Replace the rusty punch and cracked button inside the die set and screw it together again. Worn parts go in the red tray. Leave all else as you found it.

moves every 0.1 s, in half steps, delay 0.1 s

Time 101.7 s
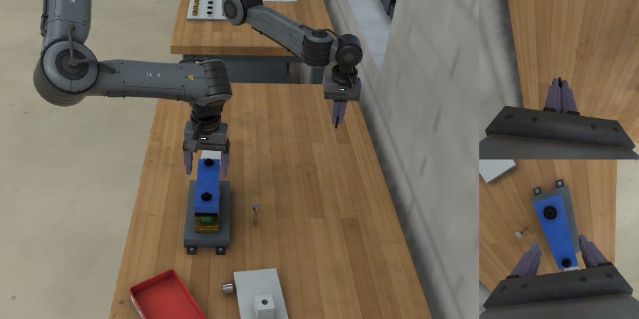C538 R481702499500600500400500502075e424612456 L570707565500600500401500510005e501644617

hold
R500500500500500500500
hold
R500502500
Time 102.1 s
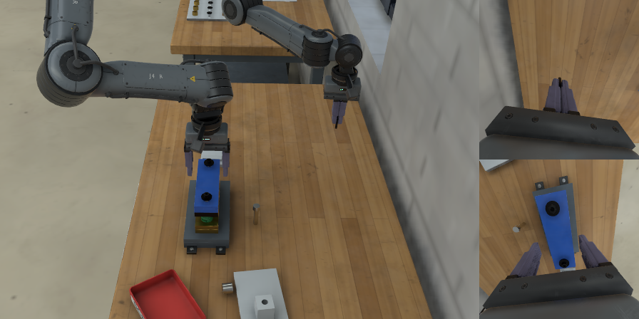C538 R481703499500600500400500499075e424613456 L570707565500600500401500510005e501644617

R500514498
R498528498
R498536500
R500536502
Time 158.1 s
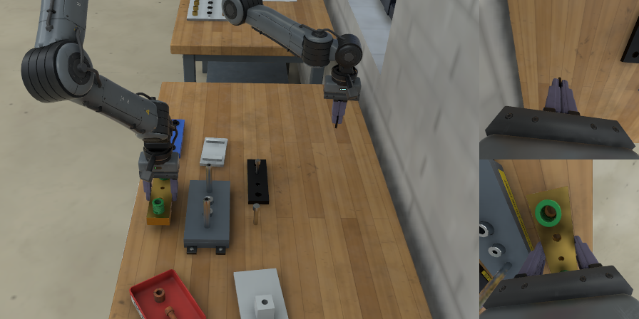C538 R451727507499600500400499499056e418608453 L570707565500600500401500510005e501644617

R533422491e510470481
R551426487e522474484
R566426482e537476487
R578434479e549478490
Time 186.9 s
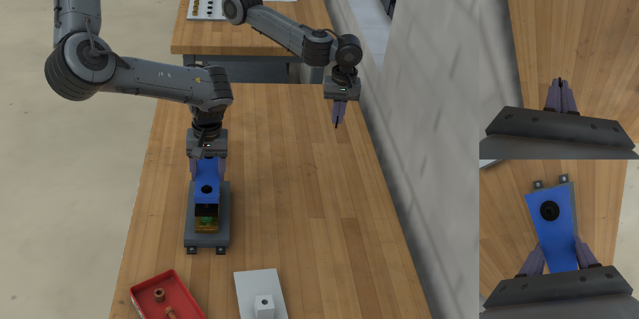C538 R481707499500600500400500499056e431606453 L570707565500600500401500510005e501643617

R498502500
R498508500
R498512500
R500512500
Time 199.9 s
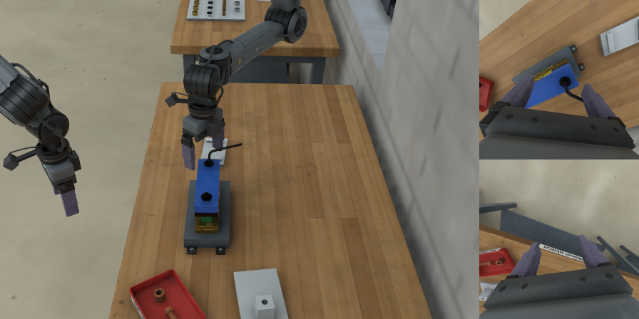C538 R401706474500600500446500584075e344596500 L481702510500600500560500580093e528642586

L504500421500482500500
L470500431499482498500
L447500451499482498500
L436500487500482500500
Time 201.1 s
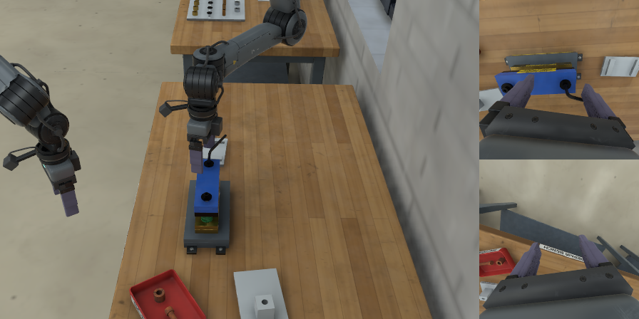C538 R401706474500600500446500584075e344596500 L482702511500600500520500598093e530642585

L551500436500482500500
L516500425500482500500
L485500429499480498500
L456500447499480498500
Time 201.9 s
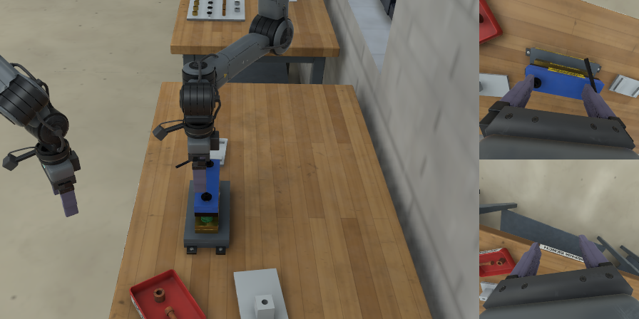C538 R401706474500600500446500584075e344596500 L474702498500600500491500600093e520644571

L510500577500482500500e546498552
L544502567500482500500e549494564
L568502546500480500500
L580500510500480500500
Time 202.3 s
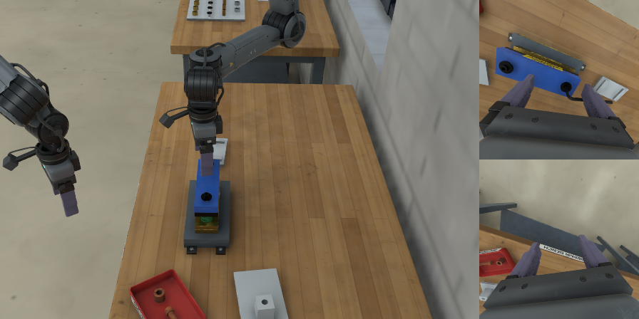C538 R401706474500600500446500584075e344596500 L482703512500600500476500597093e530642584

L578500478500482500500
L557500448500482500500
L530500433502482499500
L495500429502482499500
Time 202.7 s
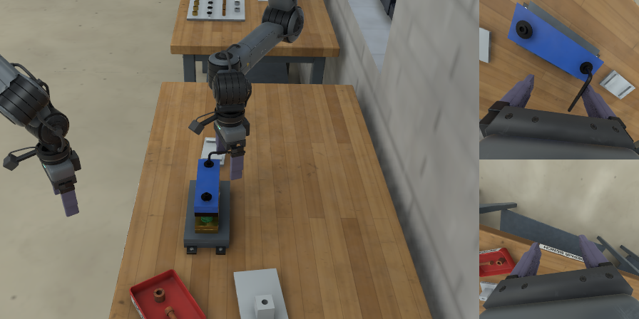C538 R401706475500600500446500584075e344596500 L494703505499600500464500593094e528642586

L466500441500480500500
L441500472497480499500
L431500504499482498500
L438500540500482500500
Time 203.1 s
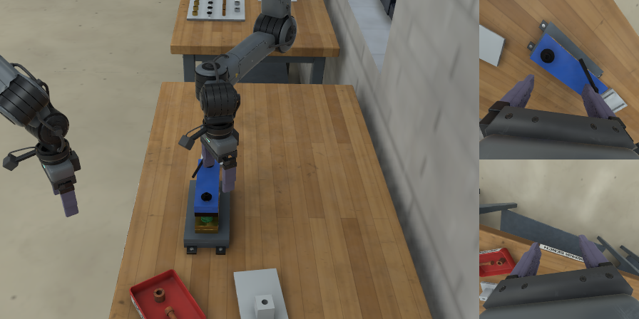C538 R401706474500600500446500584075e344596500 L486703496500600500451500587093e522644574

L455500570500480500460
L493502593500480500460
L526502595501482502460
L526500562501490502500
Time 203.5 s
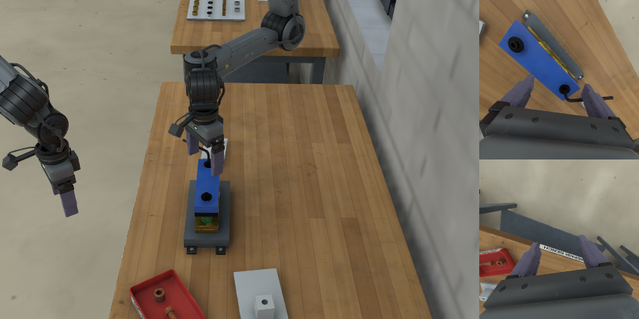C538 R401706474500600500446500584075e344596500 L481703514500600500437500578093e530642581

L509500521
L501500497500500500460
L501500497500500500460
L500500500502500499460
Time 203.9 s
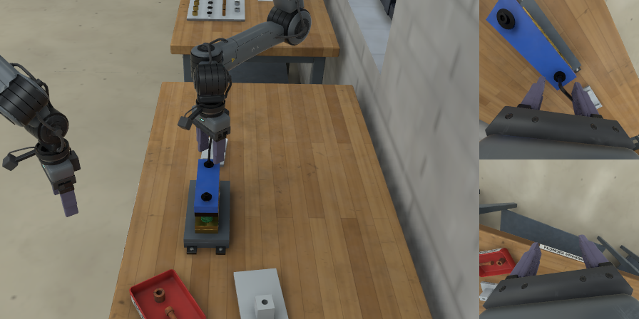C538 R401706474500600500446500584075e344596500 L482703517499600500436499577053e532642584

L500500500502500499460
L502500499500500500460
L502500499
hold
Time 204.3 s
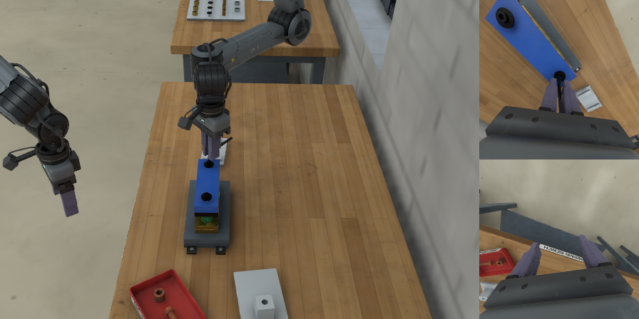C538 R401706474500600500446500584075e344596500 L482703517499600501436499577013e532642583

hold
hold
hold
hold
L502500499499534498500
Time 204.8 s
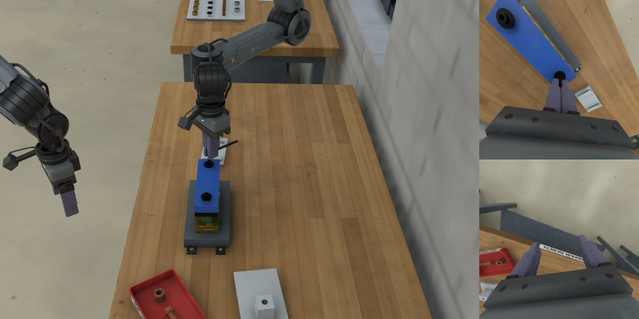C538 R401706474500600500446500584075e344596500 L482703517499600501436499577005e532642583

L502500496499566498500
L502500496500578500500
L501500494500578500500
L501500494500570500500
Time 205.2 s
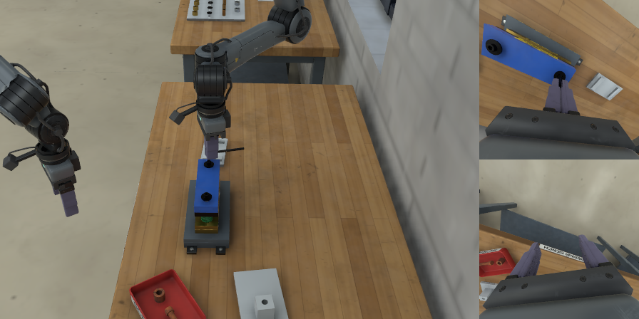C538 R401706474500600500446500584075e344596500 L483703516500600500486500599005e532642586

L501500494500560500500
L501500497500554500500
L501500497500552500500
L499500496500554500500
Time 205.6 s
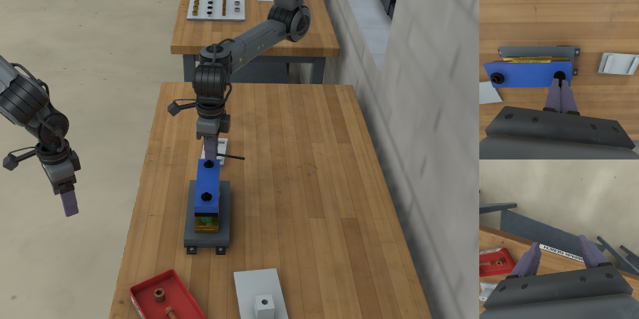C538 R401706474500600500446500584075e344596500 L482703515500600500528500596005e532641587

L499500496501552502500
L501502497501538502500
L501502497500526500500
L501502497502522499500
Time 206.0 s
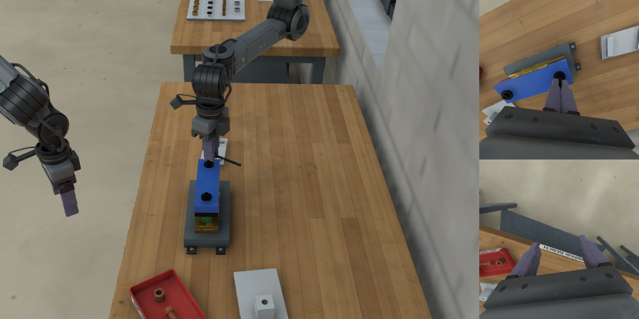C538 R401706474500600500446500584075e344596500 L482703515500600499554500584005e532641588

L501502497503522501500
L501502497501522502500
L501502497501520502500
L501502497503520501500
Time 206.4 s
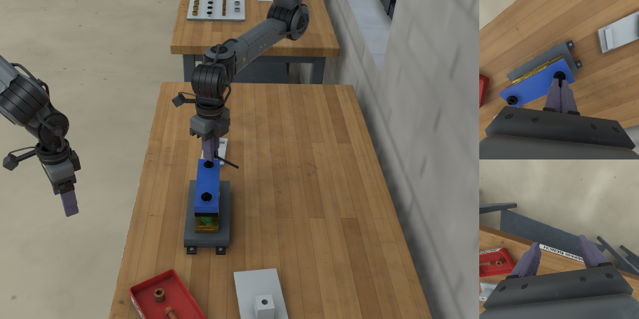C538 R401706474500600500446500584075e344596500 L482703515500600499563500578005e532641589

L502500499500494500500
hold
L502500499500496500500
hold
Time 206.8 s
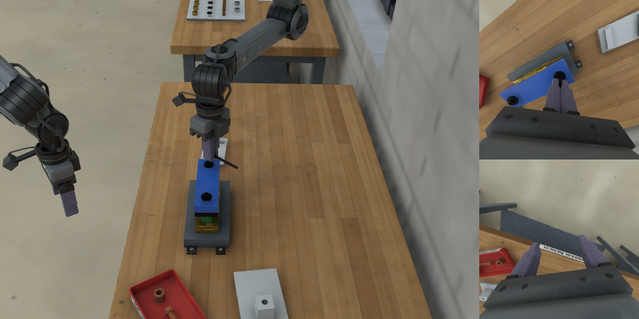C538 R401706474500600500446500584075e344596500 L482703515500600499563501578005e531641589

hold
L502500499500496500500
L502500499500492500500
hold
L502500499499498498500
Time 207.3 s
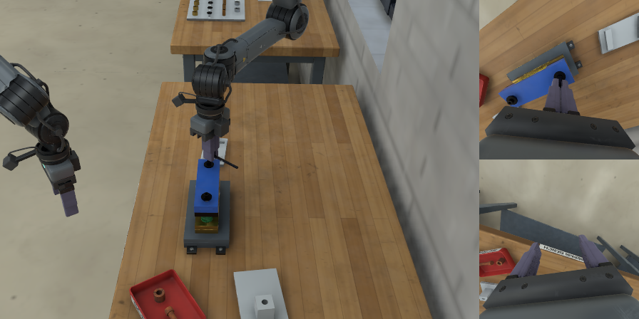C538 R401706474500600500446500584075e344596500 L482703515500600500560501580005e531641589

L502496499
L502494499
hold
hold
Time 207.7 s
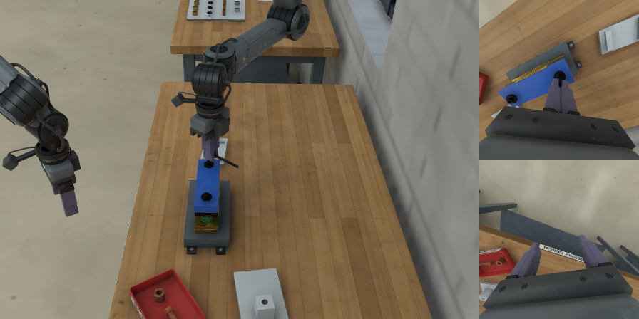C538 R401706474500600500446500584075e344596500 L482702515500600499560500580005e532641589

hold
L499480496500506500500
L501464490500516500500
L498464475500538500500
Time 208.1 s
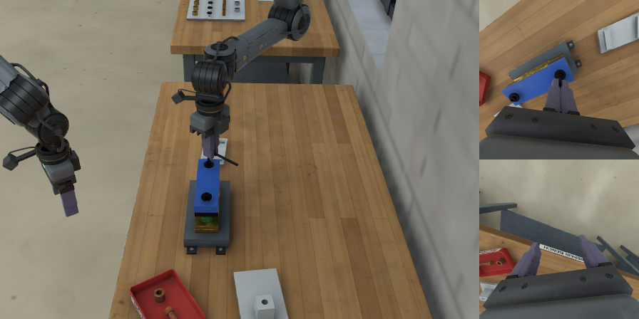C538 R401706474500600500446500584075e344596500 L482698513500600499564501577005e533641587

L495470460500560500500
L495478448500580500500
L496486443501590497500
L495492441499594498500
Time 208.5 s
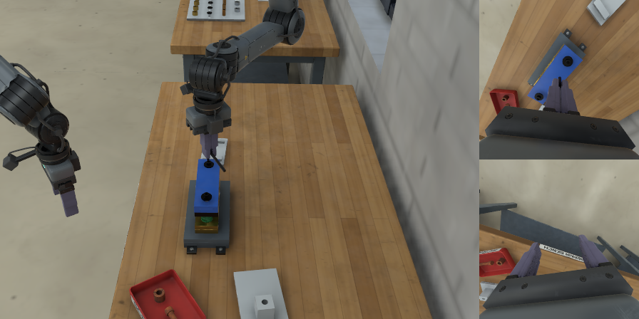C538 R401706474500600500446500584075e344596500 L482693505500600500592500538005e528642584

L494494439500594500500
L495496441500594500500
L495498441500594500500
L496508443500590500500
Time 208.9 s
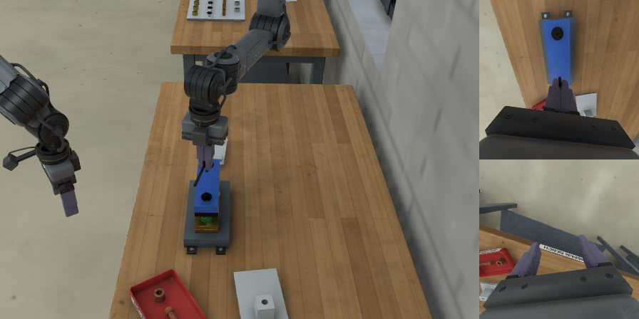C538 R401706474500600500446500584075e344596500 L480692490500600500591500459005e516644573

L495518448500580500500
L498528468500554500500
L500532486500526500500
L499522496
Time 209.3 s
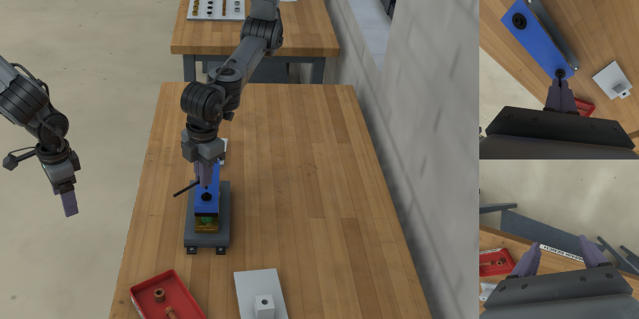C538 R401706474500600500446500584075e344596500 L480698482500600500566500425005e513643565

hold
hold
hold
L501504502499500498500
L501506502
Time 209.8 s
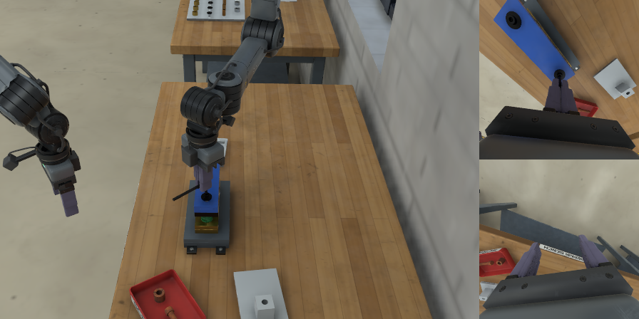C538 R401706474500600500446500584075e344596500 L480699482500600500565500424005e513643565

L501506502
L500504500
L500506500
L500506500
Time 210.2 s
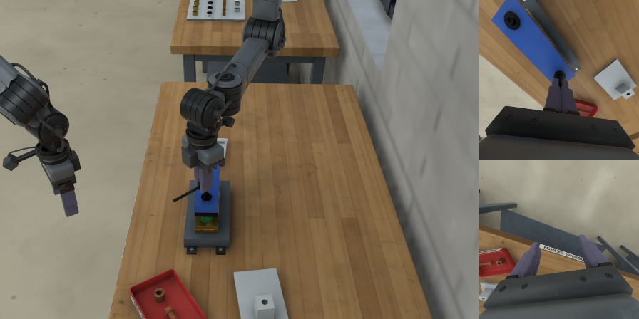C538 R401706474500600500446500584075e344596500 L480700482501600500565499424005e514643565

hold
hold
L499502503500550500500
L497502507500598500500
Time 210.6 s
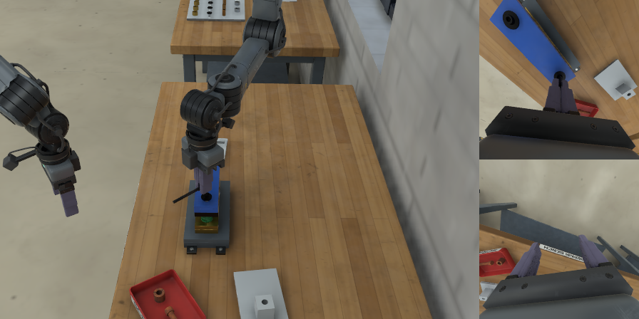C538 R401706474500600500446500584075e344596500 L480701482501600499561499421005e514643565

L498502508500614500500
L500502507500614500500
L501502509502614499500
L503502508502606499540
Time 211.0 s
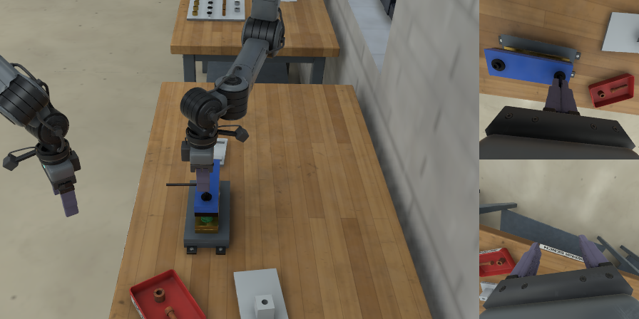C538 R401706474500600500446500584075e344596500 L479701483500600499490499400005e513643564

L502502506500566500540
L501502504500522500540
L501502502502502499540
L499500498500500500536
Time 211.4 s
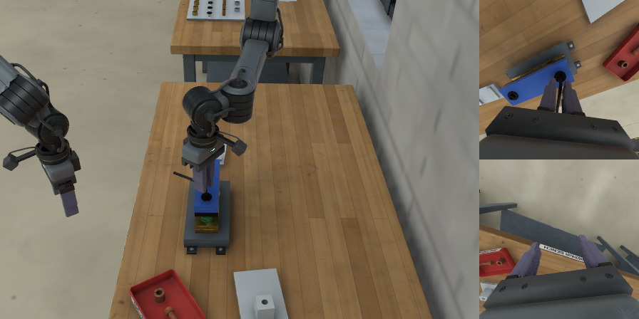C538 R401706474500600500446500584075e344596500 L480701485500600499442499418031e512643563

hold
hold
hold
L499500506500498500534
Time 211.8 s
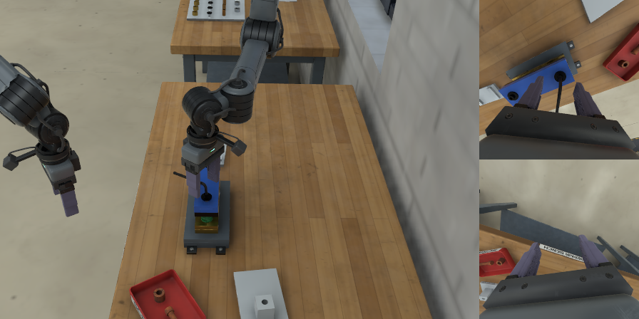C538 R401706474500600500446500584075e344596500 L479701484500600499442499418059e512643563

L488498541502490499500
L480498575502484499500
L498500585501482502500
L531500570500480500500
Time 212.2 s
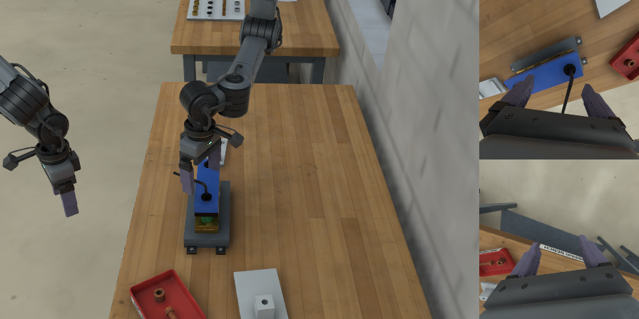C538 R401706474500600500446500584075e344596500 L477701495500600500449500414093e513643575

L555500548500480500500
L567502523500482500500
L564502489500482500500
L551500457502480499500
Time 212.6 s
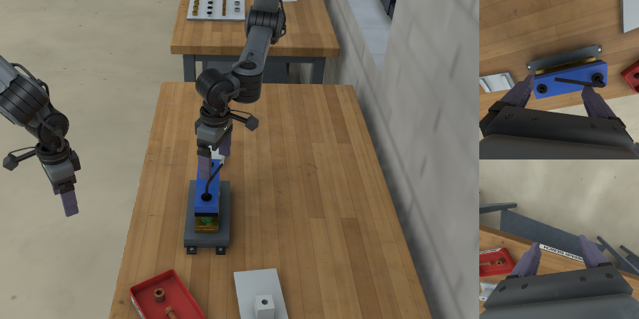C538 R401706474500600500446500584075e344596500 L489701504499600499462499407093e515643584

L521500434502480499500
L490500426500480500500
L457500437500482500500
L431498459499482498500
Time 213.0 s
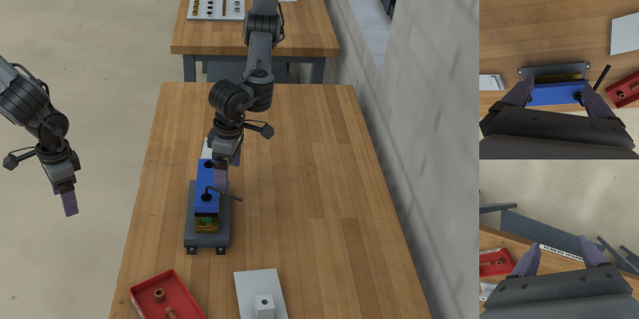C538 R401706474500600500446500584075e344596500 L491701490499600500477500403093e513643571

L417500494499480498500
L421500525498480501500
L441502555499482503500
L469502573500482500500
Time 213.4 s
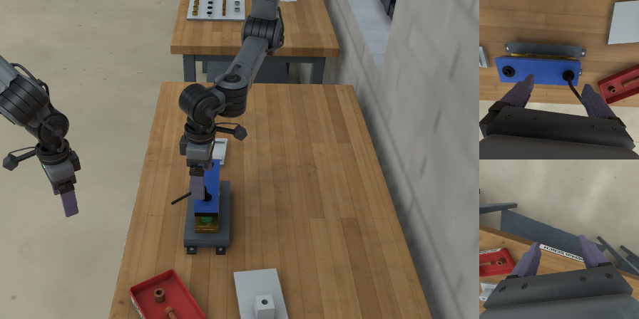C538 R401706474500600500446500584075e344596500 L475701491500600500491500400093e514643571

L506500572500482500500
L537500560500482500500
L558502531500480500500
L567502500501480502500
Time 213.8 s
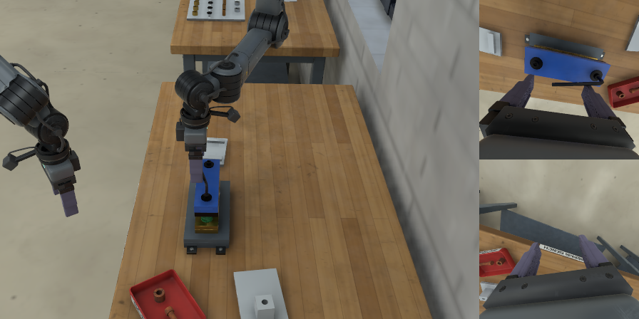C538 R401706474500600500446500584075e344596500 L478701505500600499506499400093e520643583

L555500464501482502500
L534500439500482500500
L503500424499480498500
L471500426499480498500
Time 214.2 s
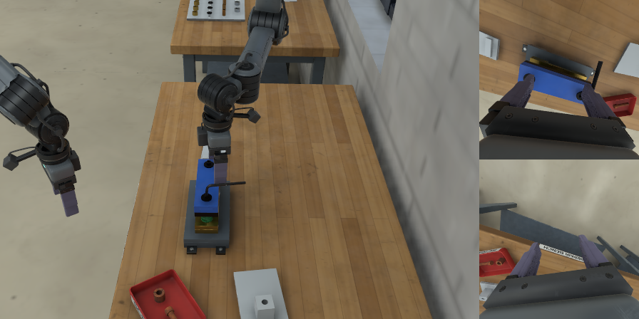C538 R401706474500600500446500584075e344596500 L487702496499600500520500402093e516644577

L441500446500482500500
L420500473500482500500
L418500510500482500500
L431500540500480500500
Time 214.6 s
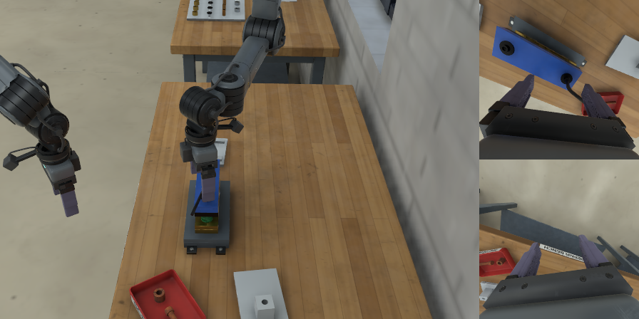C538 R401706474500600500446500584075e344596500 L474702486500600500535500406093e513643566

L461500564500480500500
L492500572500482500500
L527502564500482500500
L553502542500482500500
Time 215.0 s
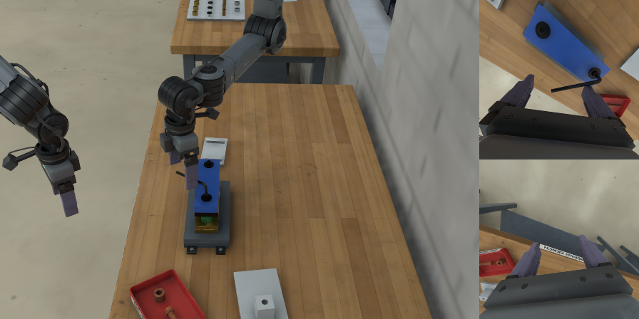C538 R401706474500600500446500584075e344596500 L467702500500600500548499412094e519644576

L566502507501480502500
L564502473501480502500
L543500441500482500500
L519500423499482498500
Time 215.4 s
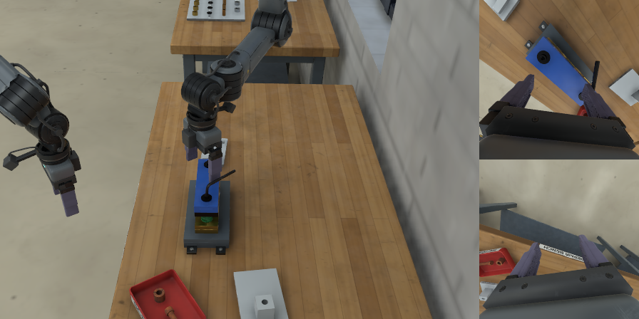C538 R401706474500600500446500584075e344596500 L481702499499600500560500420093e518644579

L484498420499480498500
L451498432500480500500
L427498462500482500500
L419500493500482500500
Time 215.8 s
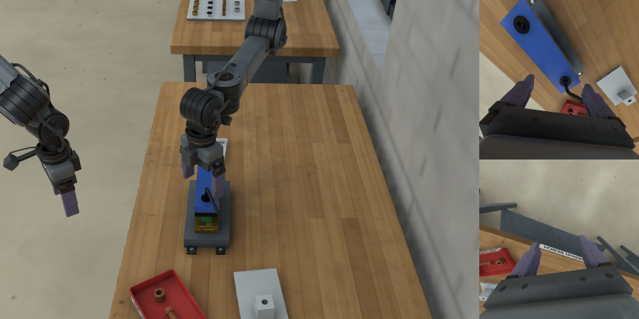C538 R401706474500600500446500584075e344596500 L477702484500600500570500429093e514643566

L429502527500482500500
L450500552498482501500
L484500568498482501500
L516502568500480500500
